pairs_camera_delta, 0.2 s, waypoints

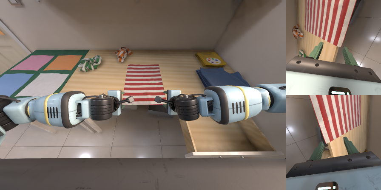R 128 22 535, -12 -11 99, 0 -99 -11, 64. L -115 25 534, 13 -9 99, 1 100 9, 64. Base. Head 0 52. Camera 1305, 0 -62 -78

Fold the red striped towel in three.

R: position x=-6 y=+29 z=+23 rotation rx=+11.8 ry=+2.5 rz=+0.5 grip=-3 | L: position x=+0 y=+29 z=+23 rotation rx=+12.1 ry=-3.5 rz=-0.4 grip=-3 | base forward=+1 left=+0 turn_left=+0.0
